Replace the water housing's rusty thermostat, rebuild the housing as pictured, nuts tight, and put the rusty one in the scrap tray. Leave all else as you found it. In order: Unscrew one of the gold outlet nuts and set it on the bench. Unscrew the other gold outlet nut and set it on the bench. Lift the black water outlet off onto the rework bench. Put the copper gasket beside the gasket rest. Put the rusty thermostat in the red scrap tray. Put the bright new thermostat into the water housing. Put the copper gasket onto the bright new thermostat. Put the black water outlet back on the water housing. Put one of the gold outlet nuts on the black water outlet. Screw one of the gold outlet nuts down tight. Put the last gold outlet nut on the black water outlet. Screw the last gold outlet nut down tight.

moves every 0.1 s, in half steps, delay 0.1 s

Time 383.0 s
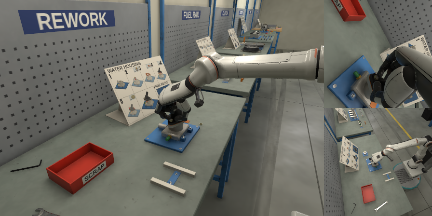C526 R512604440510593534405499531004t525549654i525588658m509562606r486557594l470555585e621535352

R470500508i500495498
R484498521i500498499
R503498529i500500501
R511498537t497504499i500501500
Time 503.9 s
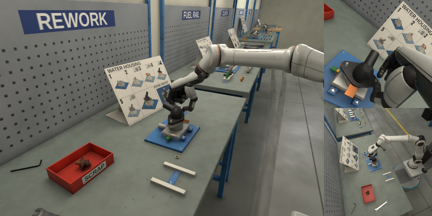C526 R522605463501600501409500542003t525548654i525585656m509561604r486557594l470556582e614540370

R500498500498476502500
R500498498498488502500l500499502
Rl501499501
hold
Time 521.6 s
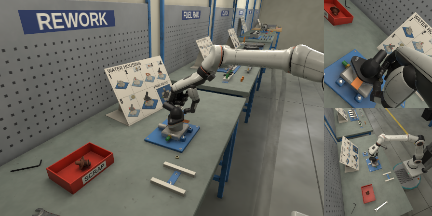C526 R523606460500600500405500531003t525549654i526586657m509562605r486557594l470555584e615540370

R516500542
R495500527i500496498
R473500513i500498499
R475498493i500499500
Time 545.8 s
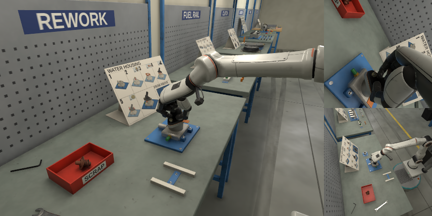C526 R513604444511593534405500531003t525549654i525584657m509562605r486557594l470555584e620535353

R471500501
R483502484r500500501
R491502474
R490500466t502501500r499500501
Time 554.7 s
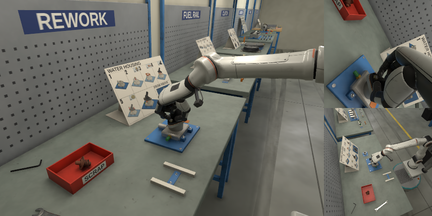C526 R512605443511593534405500531003t524549655i525586657m509562605r486557594l470555584e620535353

R473504505i500499500
R480506486
R489504473
R490500468
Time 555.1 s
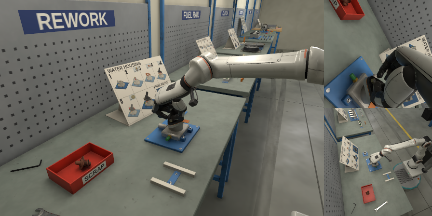C526 R508605444511593535405500531003t522548655i525584657m509562605r486557594l470555584e617536355

R502500470t505503499
R522502480
R529498497
R521496516t499500500
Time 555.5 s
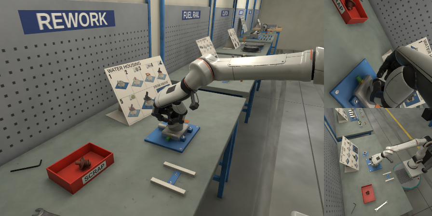C526 R510606438511593534405500531003t525549655i525585657m509562605r486557594l470555584e621535352

R517498530i500498499
R518500536
R514502525i500496499
hold
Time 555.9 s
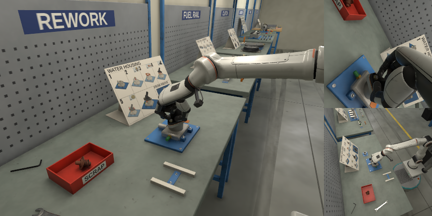C526 R513605443511593534405500531003t524549655i525586657m509562605r486557594l470555584e620535353

Ri500499500
hold
hold
R493502505
R475504512
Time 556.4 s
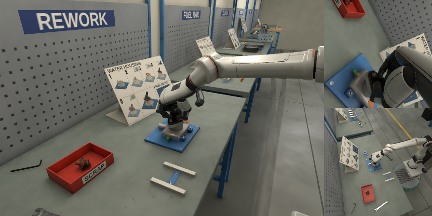C526 R513605444511593535405499531003t524549655i525584657m509562605r486557594l470555584e621535353

R471506503
R482508486
R488504475
R490500468
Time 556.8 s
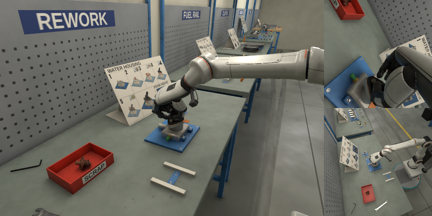C526 R508605444511593535405500531003t523548655i525584657m509562605r486557594l470555584e617536355

R502502470t504502500
R521502477t504504499
R529498497
R521496516t500500499
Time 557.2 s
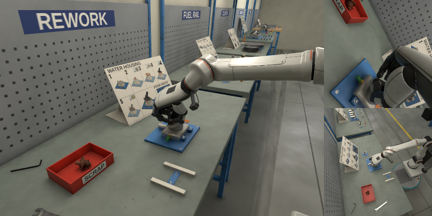C526 R509606438511593535405500531003t525549655i525584657m509562605r486557594l470555584e620535352

R516498532t499500500
R520502536
R505502529i500496499
R480502519
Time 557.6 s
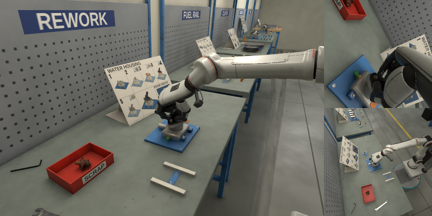C526 R512605443511593534405500531004t524549654i525586657m509562605r486557594l470555584e620535353

R473506505i500499499
R480508488
R488504475
R490502468
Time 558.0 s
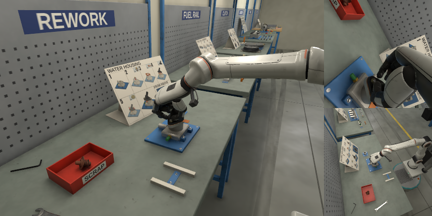C526 R508605444511593535405500531003t523548655i525584656m509562605r486557594l470555584e617536355

R502502470t504502499
R522502480t505504499i500500501
R529498497t502502499
R521496516t500501500
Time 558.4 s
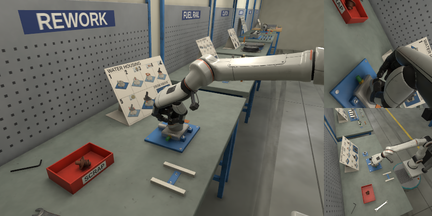C526 R509606438511593535405500531003t525549655i525584656m509562605r486557594l470555584e620535352

R517500530t499500500i500498499
R519502538t499499500i500497499
R503504529i500496498
R480502519
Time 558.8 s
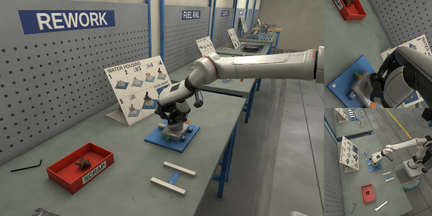C526 R512605443511593534405500531004t525549654i525586657m509562605r486557594l470555584e620535353

R475504505i500499500
R482506488
R488504475
R490502469
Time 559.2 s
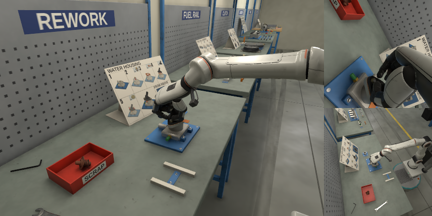C526 R508605444511593535405500531004t523548654i525585657m509562605r486557594l470555584e617536355

R502500470t503503500
R523502478t503504499
R529498497
R521496516
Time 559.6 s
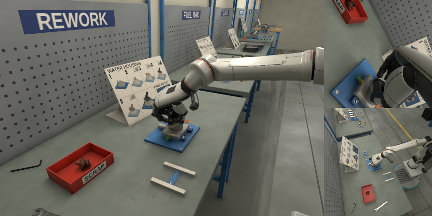C526 R510606438511593535405500531003t525549655i525585657m509562605r486557594l470555584e621535352

R516500532
R519500538t499500500
R504502531i500496499
R480502519
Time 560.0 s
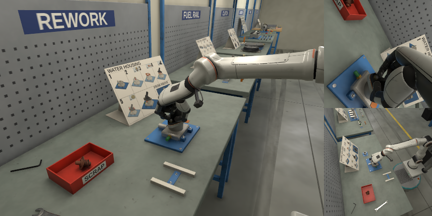C526 R512605443511593534405500531004t525549654i525586657m509562605r486557594l470555584e620535353

R473504505i500499499
R482506488i500501500
R488504475
R490500468t502500500
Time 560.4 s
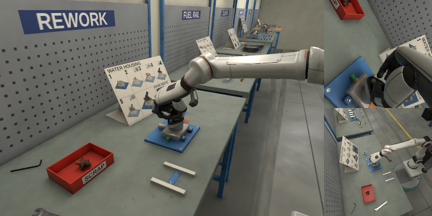C526 R508605443511593535405500531004t522548655i525585656m509562605r486557594l470555584e617536355

R502500470
R522502480t504504499
R529498497
R521496516t500501500
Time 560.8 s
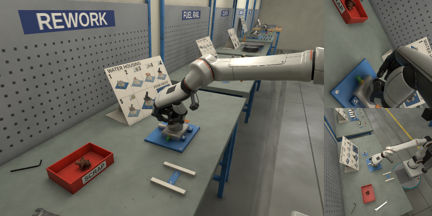C526 R509606438511593535405500531004t525548655i525585657m509562605r486557594l470555584e620535352

R517500530t499500500i500497499
R518502536t499499500
R513502527i500495499
hold
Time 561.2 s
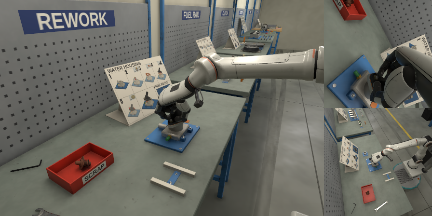C526 R512605443511593534405500531003t524549655i525586657m509562605r486557594l470555584e620535353

R505502505i500498500
Ri500500501
Ri500501500
R502498502496500499500
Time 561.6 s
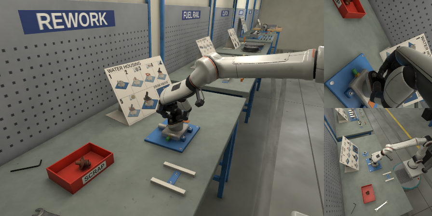C526 R513605444511593535405499530003t524549654i525584657m509562605r486557594l470555584e621535353

R502486502496496499500r501500500
R498484498498482500500
R492490490498462502500
R488496488498452502500
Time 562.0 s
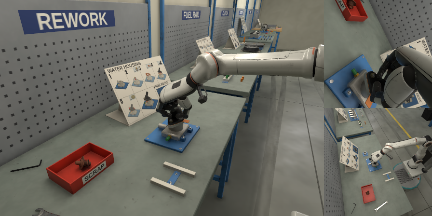C526 R512603443508593535402500521003t524549654i526585656m509562605r486557594l470555584e621535354

R490498490498450502500r499500500
R491504492498460502500
R495514495498478502500
R498518498498492500500t500505500i500496500
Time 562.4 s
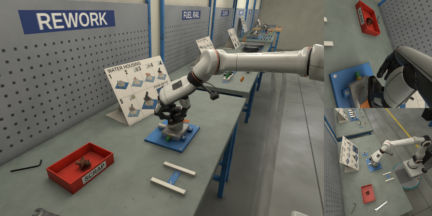C526 R509604441496593535401500487003t524549654i526585656m509562605r486557594l470555584e619536357

R502510498500498500500
R502500498i500496500
Rt500503500i500496501
Rt500501499i500498499
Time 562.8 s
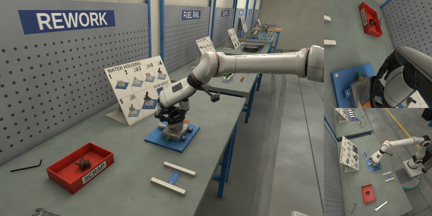C526 R509605441495593535401500487000t524553655i526581657m509562605r486557594l470555584e619536357

Rt501502498i501497498m500500498r500500498l501500498
Rt501504498i501496498m500500497r500500497
Rt501503499m500500496r500501496l500501497
R502500498500508500500t500504499
R502502500500526500500t501504498i501495498m500500498r500501497l500501498
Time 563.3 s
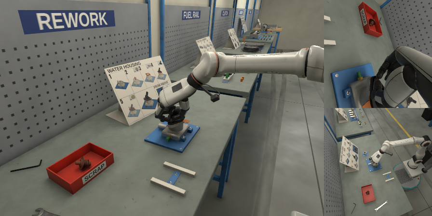C526 R509606441496594535401500489000t524553654i526581656m509562601r486558590l469556581e619536357

R502502500500538500500t501505498m500500498l501500498
R500502500500542498500i501494498m500500498r500500498
R500502500502544498500t502506497m500500498r500500498
R500502500502544498500t502507497i501493497m500500498l500500499
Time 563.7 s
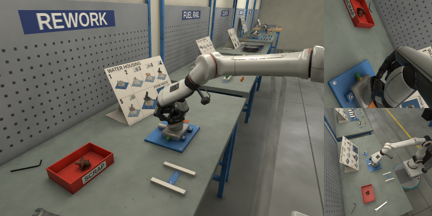C526 R509606441506594534401501515000t523553654i526581656m509562599r486558588l470556580e619536355

R500502500502544500500
R500502500502544500500t503509496i501492496m500500498r500501498l500501499
R500502500502536498500
R500502500502518498500
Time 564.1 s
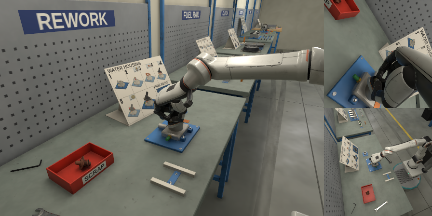C526 R510606441517594530412500548000t524553654i526580656m509562597r486559586l469557578e617536354

Rt503511496i502491496m500500499r500501499l501500499
hold
Rt502506497i501494497r500500499l500500499
R500502500t500500499i500499500r500499500l500500501
Rt499499500i499501500m500500501
Rt500498500i500502500r500500501l500500501
Rt500497500i499503500
Rt500497500i499504500
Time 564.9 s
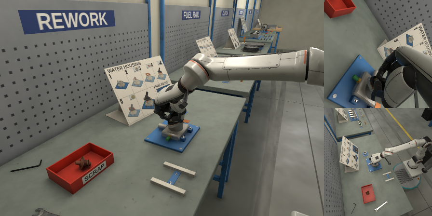C526 R510606441518594530413500550000t523551654i526581656m509562597r486558586l469557578e616536354

Rt500496500i499505501
Rt500498500i499506501
hold
hold
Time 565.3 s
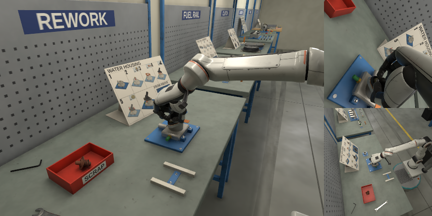C526 R510606441518594530413500550004t523548654i526585656m509562597r486559586l469557578e616536354

R502494500i500502501
R502484500i500502501
R506472499i500500501m500500502r500500501l501500501
R515464499i500499500m500500505r500500503l501499503
